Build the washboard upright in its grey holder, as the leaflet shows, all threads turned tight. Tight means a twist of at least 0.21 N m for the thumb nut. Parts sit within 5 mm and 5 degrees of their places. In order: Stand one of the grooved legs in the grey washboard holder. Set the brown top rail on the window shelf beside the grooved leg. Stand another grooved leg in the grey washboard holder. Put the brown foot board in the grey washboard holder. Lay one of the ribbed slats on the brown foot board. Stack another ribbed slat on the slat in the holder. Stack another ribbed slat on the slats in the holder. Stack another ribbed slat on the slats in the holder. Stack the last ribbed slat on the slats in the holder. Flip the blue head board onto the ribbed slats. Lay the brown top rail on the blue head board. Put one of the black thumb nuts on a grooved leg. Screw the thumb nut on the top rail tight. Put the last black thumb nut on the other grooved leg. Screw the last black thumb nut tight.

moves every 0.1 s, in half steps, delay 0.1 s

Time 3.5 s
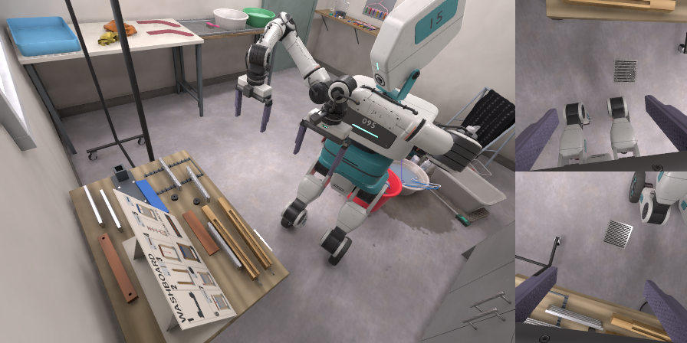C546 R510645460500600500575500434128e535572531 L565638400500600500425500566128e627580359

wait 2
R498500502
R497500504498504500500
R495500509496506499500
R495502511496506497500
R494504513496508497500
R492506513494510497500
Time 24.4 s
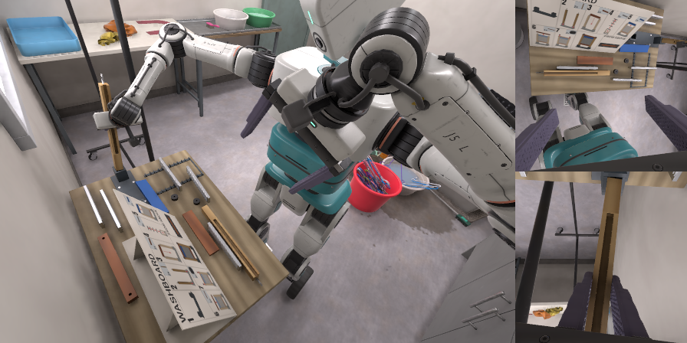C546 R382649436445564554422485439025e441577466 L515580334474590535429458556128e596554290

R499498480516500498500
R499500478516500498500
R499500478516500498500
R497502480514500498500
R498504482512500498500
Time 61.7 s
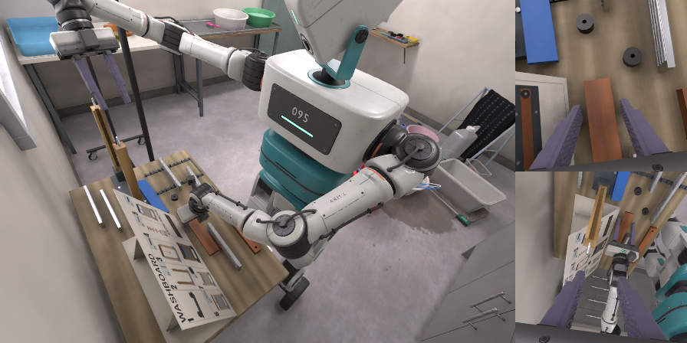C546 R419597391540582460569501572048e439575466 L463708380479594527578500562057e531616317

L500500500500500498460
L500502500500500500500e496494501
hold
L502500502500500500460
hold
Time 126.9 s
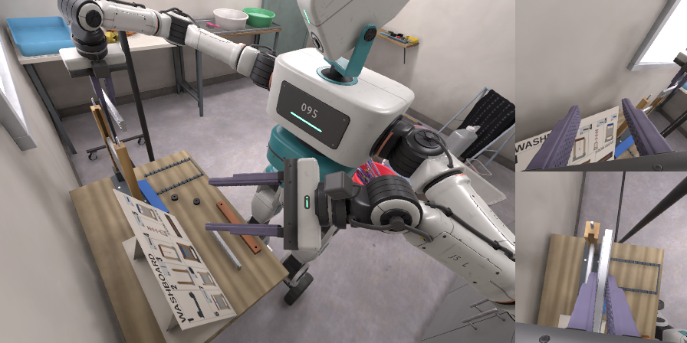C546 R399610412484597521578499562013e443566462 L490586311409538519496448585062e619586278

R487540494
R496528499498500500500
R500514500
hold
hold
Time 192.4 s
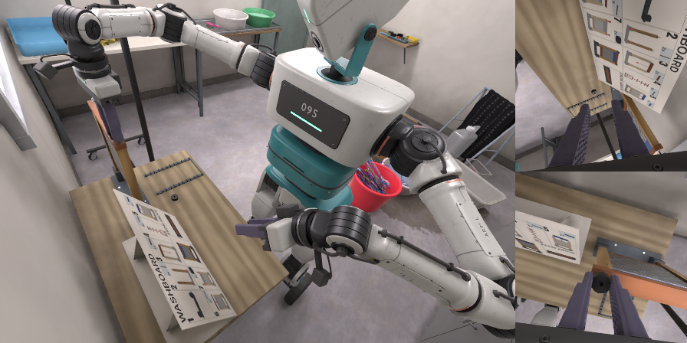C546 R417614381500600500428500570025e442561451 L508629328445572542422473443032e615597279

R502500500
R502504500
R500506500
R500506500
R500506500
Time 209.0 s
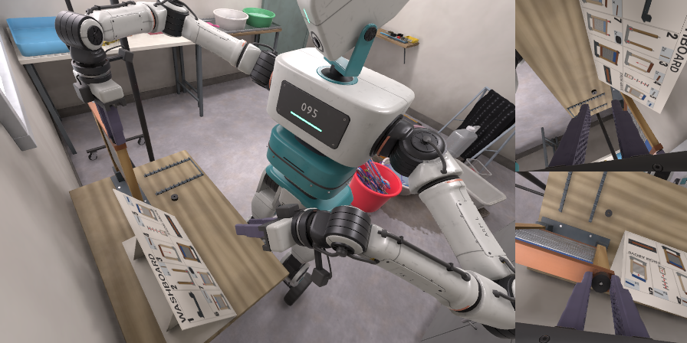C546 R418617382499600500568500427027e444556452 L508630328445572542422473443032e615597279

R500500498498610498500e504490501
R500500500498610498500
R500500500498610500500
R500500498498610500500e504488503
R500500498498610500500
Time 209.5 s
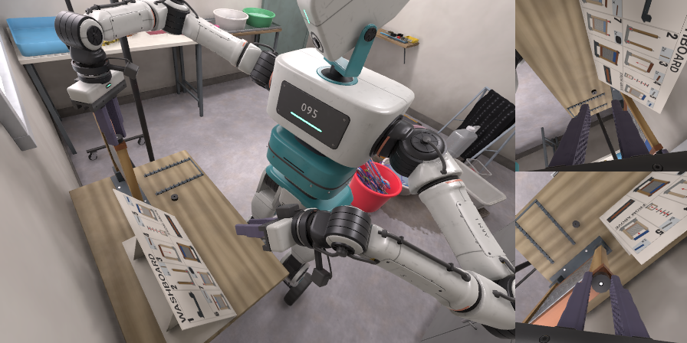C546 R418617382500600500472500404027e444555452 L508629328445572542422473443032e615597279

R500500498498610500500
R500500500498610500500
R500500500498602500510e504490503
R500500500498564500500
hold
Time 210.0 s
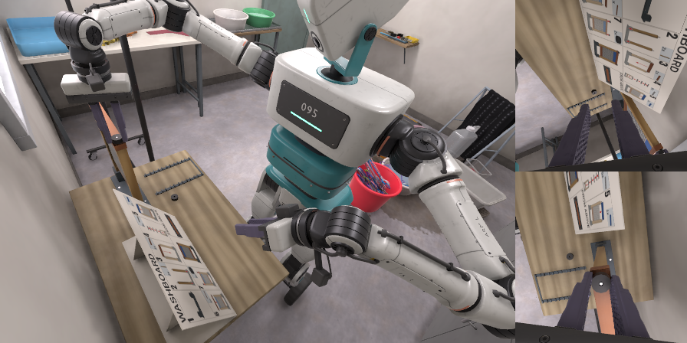C546 R418617382500600500404500473027e445552451 L508629328445572542422473443032e615597279

hold
hold
hold
R500500500500494500500
R500500500500456500500
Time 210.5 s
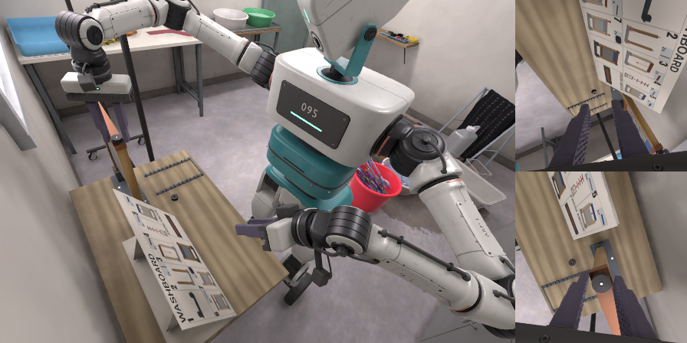C546 R418617381500600499402500482037e445551452 L508629328445572542422473443032e615597279

R500500500500412500500
R500500500500394502500e498506500
R500500500500392502500
R500498500500390500500
R500500500500390500500e496508501
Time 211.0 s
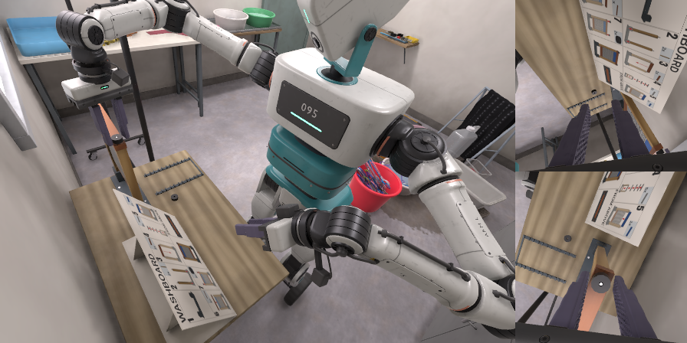C546 R418617381500600499448499415037e445553452 L508629328445572542422473443032e615597279

R498500500500390502500
R500500500500390502500
R500500500502390500500e498508496
R500502500502390500500
R500500500500390500500e498506498
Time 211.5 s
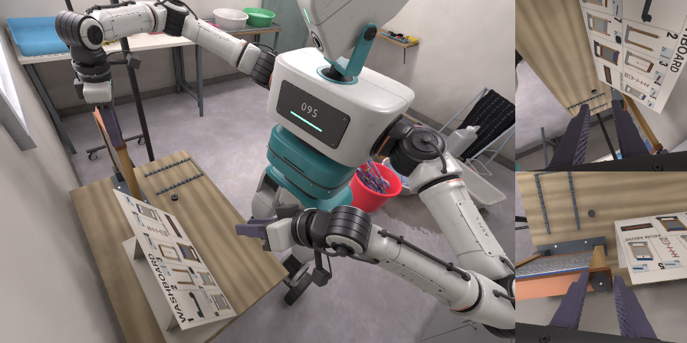C546 R418617382500600500547500412037e444556452 L508630328445572542422473443032e615597279

R500500500500390502500
R500500500500390502500e498506500
R500500500500390500500
R500500500500392500500e498506498
R500502500500392502500
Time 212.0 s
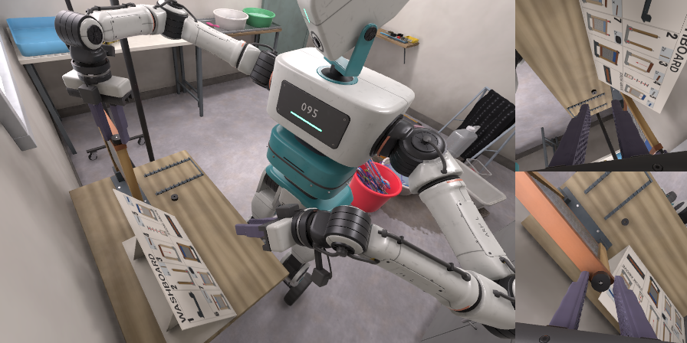C546 R418617381500600499600500496037e443558452 L508629328445572542422473443032e615597279

R500500500500390502500e500500500
R500500500500390500500
R500498500500390500500
R500500500500390502500
R500500500500390502500e498506498
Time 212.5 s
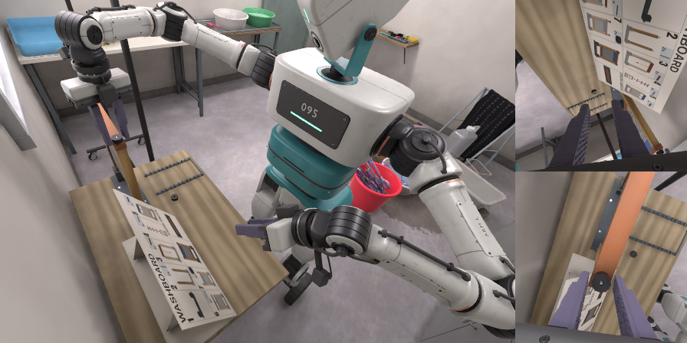C546 R418617381500600499555501583037e443560452 L508629328445572542422473443032e615597279

R500500500500390502500
R500500500500390500500e500500500
R500500500500390500500
R500500500500390500500
R500502500500398502500
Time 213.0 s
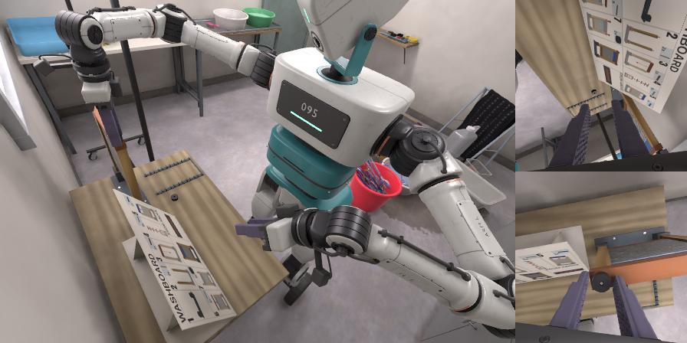C546 R418617381500600499456501590037e442561452 L508629328445572542422473443032e615597279

R500500500500436500500
R500500500500478500500
hold
hold
R500500500500500500463
hold
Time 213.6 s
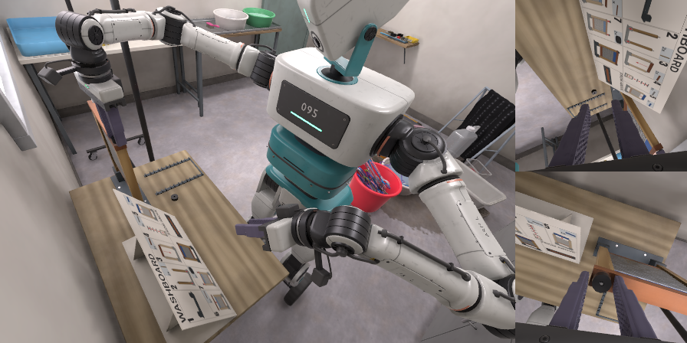C546 R418617381500600499425500567037e442563452 L508629328445572542422473443032e615597279

hold
hold
hold
hold
R500500500500508500500e502492500
R500500500500546500500e502492502
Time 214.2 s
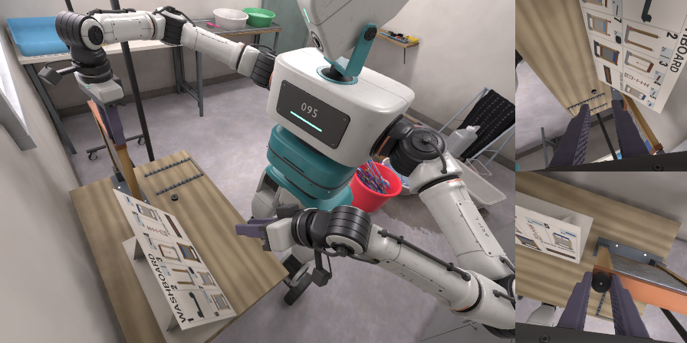C546 R418617381500600499426500567027e442563452 L508629328445572542422473443032e615597279

R500500500500588500500
R500500500500606500500e502492500
R500498500500608498500
R500498500500610498500
R500498500500610500500e502494500
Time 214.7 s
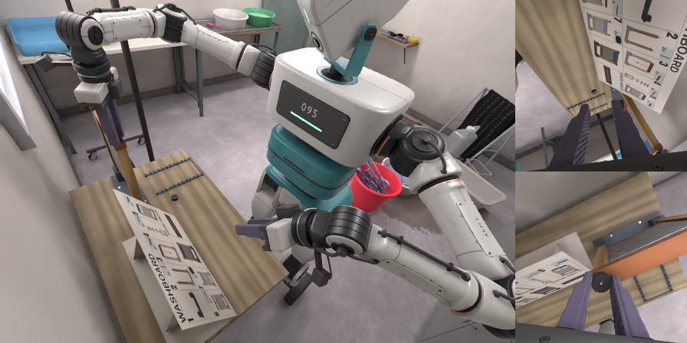C546 R418617382500600500501500600027e442561452 L508630328445572542422473443032e615597279

R500498500500610500500
R500498500500610498500e502492502
R500498500498610498500
R502498500498610500500
R502498500500610500500e504488499
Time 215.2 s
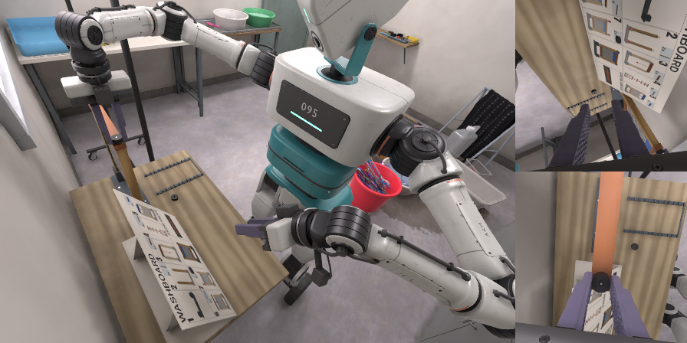C546 R417617382500600500586501550027e443559452 L508629328445572542422473443032e615596279

R500498498500608498500
R500498498498610498500
R500498500498610500500
R500498500498610500500e502492502
R500498500498610498500
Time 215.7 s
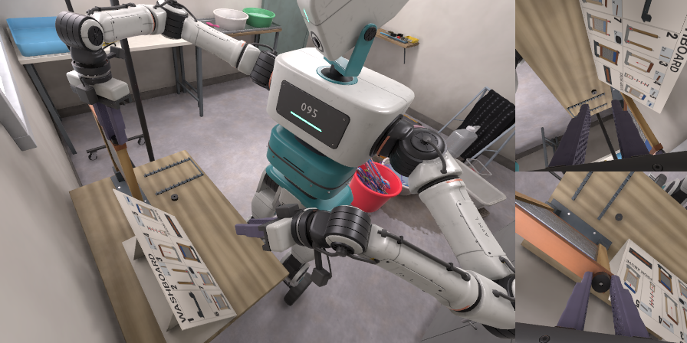C546 R418617382499600500588500452027e443558452 L508629328445572542422473443032e615597279

R500498500498610498500e504488501
R502498500498610498500
R502498498498610500500
R502498498498608500500e502490500
R500498498498610498500
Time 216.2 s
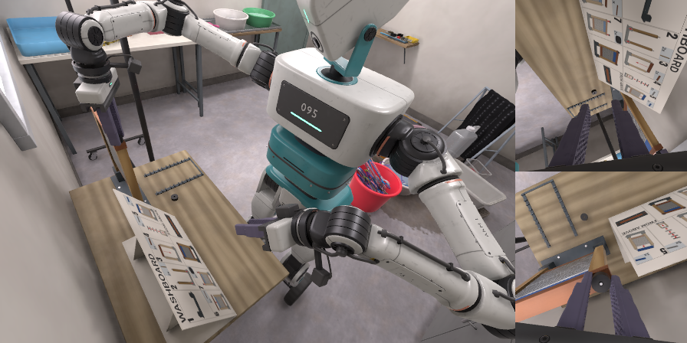C546 R418617382499600500504500400027e444556452 L508629328445572542422473443032e615597279

R500498500498610498500
R500498500498610500500e504490503
R500498500498610500500
R500498498498610500500
R500498498498602500510e506486501
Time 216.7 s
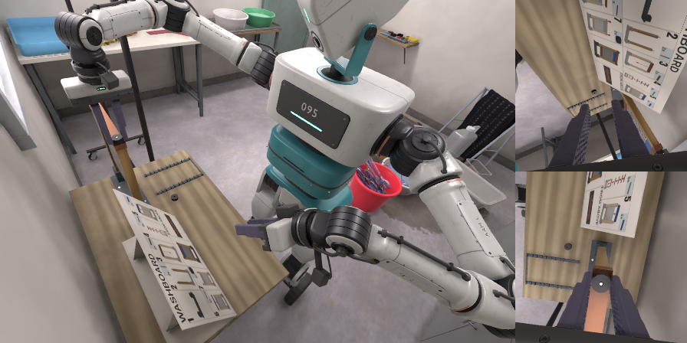C546 R418617382500600500416500446027e445553452 L508630328445572542422473443032e615596279

R500498500498564500509
hold
hold
hold
hold
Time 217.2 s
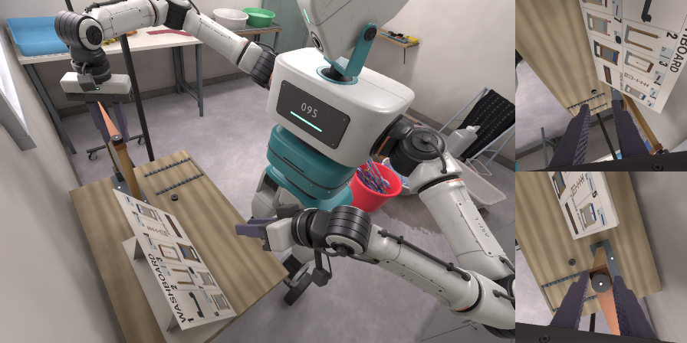C546 R418617381500600500402500482036e446551452 L508629328445572542422473443032e615597279

R500500500500492500500
R500500500500454500500
R500502500500414500500
R500502500500394502500
R500500500500390502500e498506500
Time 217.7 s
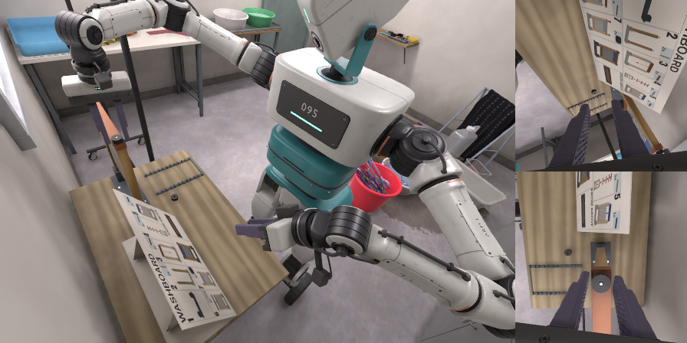C546 R418617381500600499419499442036e445553452 L508629328445572542422473443032e615597279

R500500500502390500500
R500498500500392500500
R500500500500390500500e498506502
R500502502500390502500
R500500500500390502500
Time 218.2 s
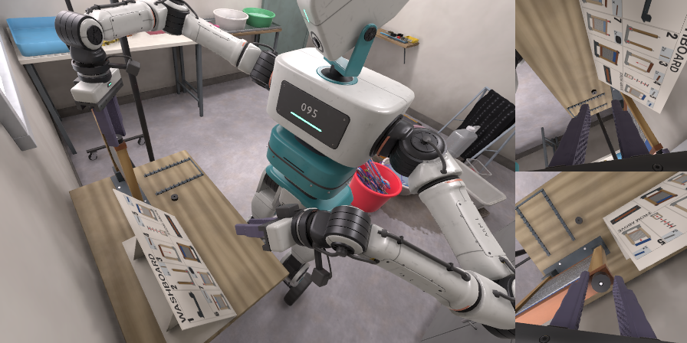C546 R418617382500600499509499400036e444555452 L508629328445572542422473443032e615597279

R500500500502390500500
R500500500502390500500e498506496
R500500500500390502500
R500500500500392502500e498506500
R500500500500392500500
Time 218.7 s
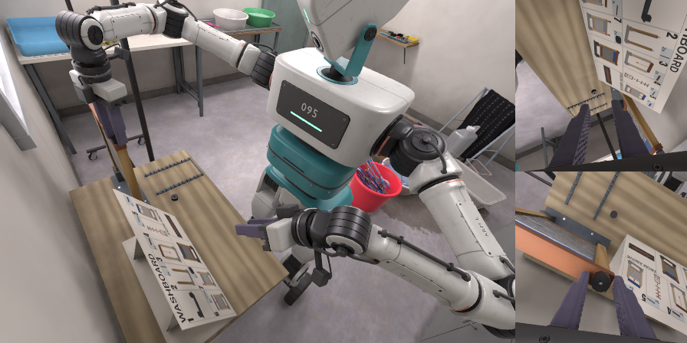C546 R418617382499600500590500457036e443558452 L508629328445572542422473443032e615597279

R500500500500390500500e500500500
R500500500500390500500
R500498498500390502500
R500500500500390502500
R500502500500390500500e498506498
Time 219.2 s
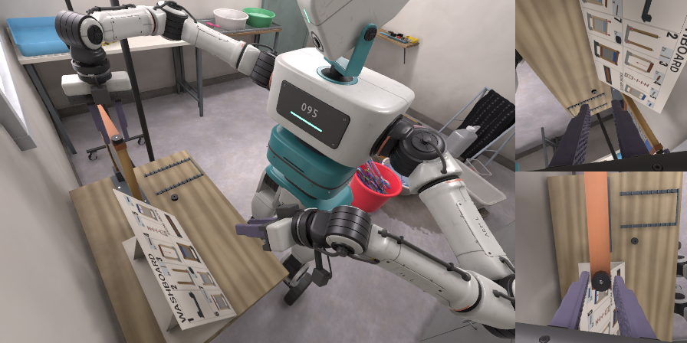C546 R418617381500600499583501555036e443559452 L508629328445572542422473443032e615597279

R500500500500390500500
R500500500500390502500
R500500500500390502500e500500500
R500500500500390500500
R500500500500390500500
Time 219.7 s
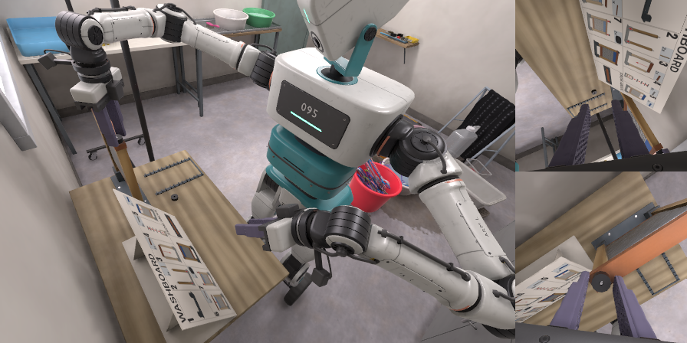C546 R418617381500600500495500600036e442561452 L508629328445572542422473443032e615597279

R498500500500392502500
R500500500500398502500e500500502
R500500500500436500500
R500500500500478500500
hold
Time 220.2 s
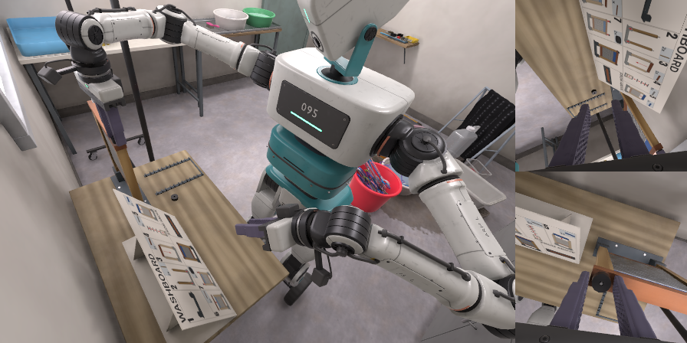C546 R418617381500600499425500566036e442562452 L508629328445572542422473443032e615597279

R500500500500500500500
hold
R500500500500500500464
hold
hold
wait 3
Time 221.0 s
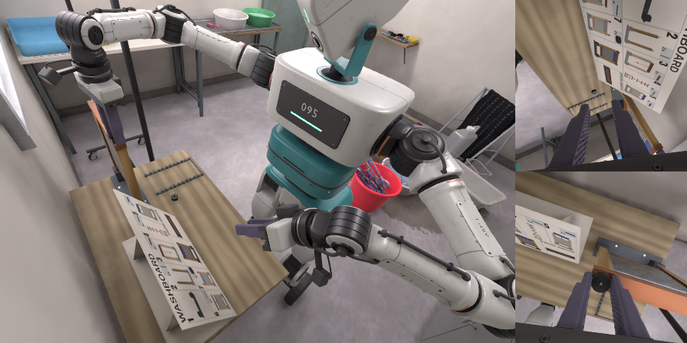C546 R418617381499600499425500566027e442562452 L508629328445572542422473443032e615597279

R500500500500508500500
R500500500500546500500
R500500500500588498500
R500500500500606498500e502494500
R502500500500608498500
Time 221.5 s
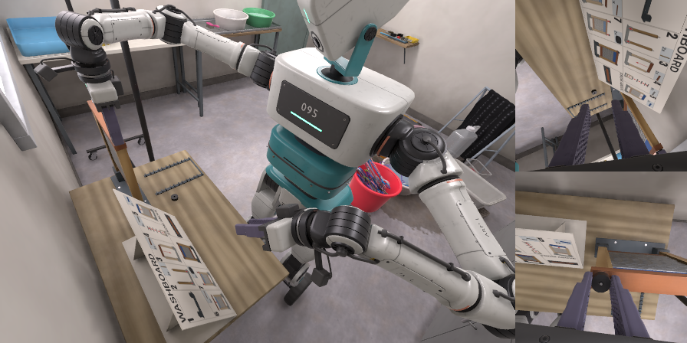C546 R417617381500600500451500587027e442562452 L508629328445572542422473443032e615597279

R502500500500610498500
R502500500498610500500e502490504
R500500500498610500500
R500500498498610498500
R500500498498610498500
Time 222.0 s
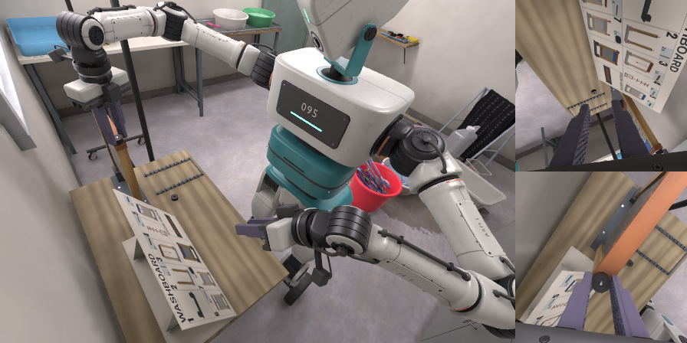C546 R418617382499600500550500587027e443560452 L508629328445572542422473443032e615597279

R500498498500610500500e502494500
R500498500500610500500
R500498500498610500500e502492504
R500498500498610500500
R500498500500610500500e504488499
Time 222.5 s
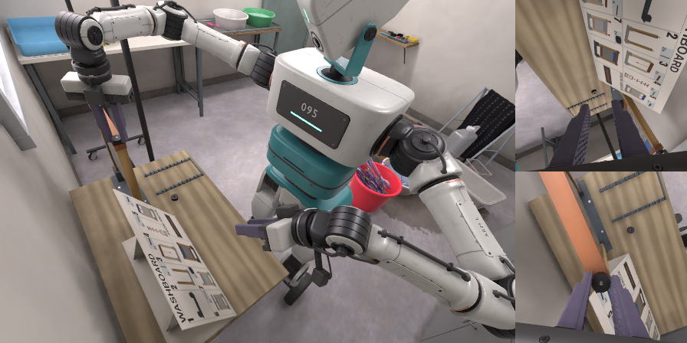C546 R418617382500600500600500502027e443559452 L508629328445572542422474443032e615597279

R500498498500610500500
R500498500498610500500
R500498500498610500500e502490502
R500498500498610498500
R500498498500610498500
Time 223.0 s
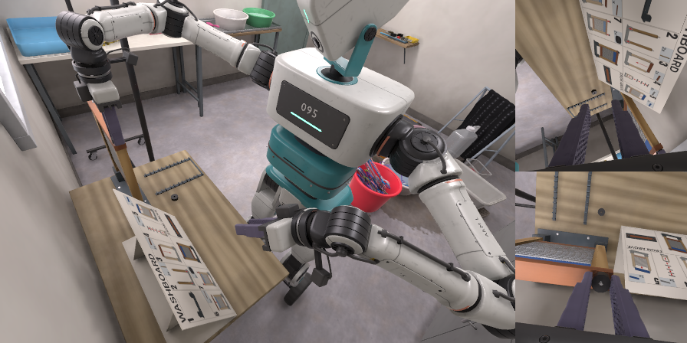C546 R418617382499600500553500415027e444556452 L508629328445572542422473443032e615597279

R500498500500610498500e504490499
R500498500500610500500
R502498500500612500500
R500500500500486500500e500500500 L500500500
hold
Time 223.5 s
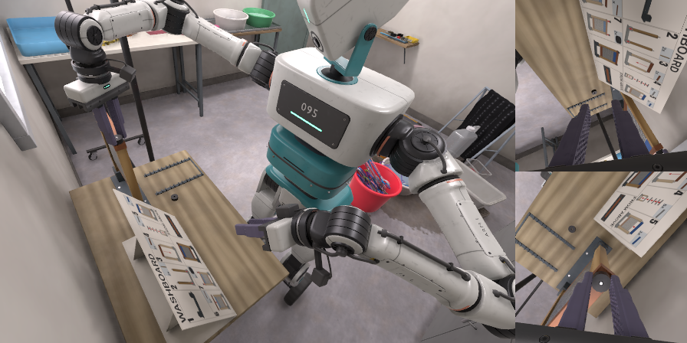C546 R418617382500600500455500411026e444554452 L508629328445572542422473443032e615597279

hold
hold
hold
R498500500500534500500
R498500500500572500500
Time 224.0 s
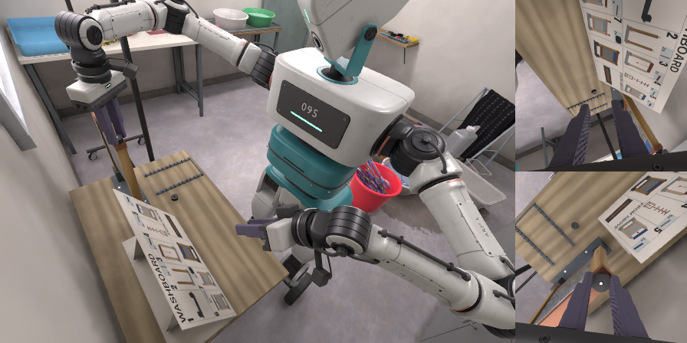C546 R418617382500600500479500402025e444555452 L508630328445572542422473443032e615597279

R500500500500590500500
R502500500500596500500e504488499
R500500500500596500500
R500500500500596500500
R500500500500596500500e504490499
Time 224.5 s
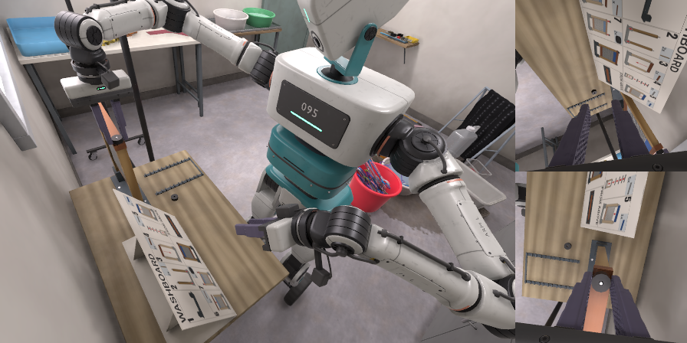C546 R418617382500600500417500444027e445553452 L508630328445572542422473443032e615596279

R500500500500588500500
R500500500500556500500
R500500500498522500500
hold
hold
